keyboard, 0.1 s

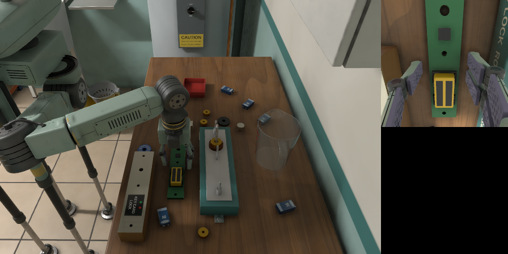R -51 665 570, 0 100 0, 100 0 -2, 60. Base. Camera 702, -1 68 73, 100 2 0

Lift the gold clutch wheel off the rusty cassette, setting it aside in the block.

> d5 r16 w2 x14
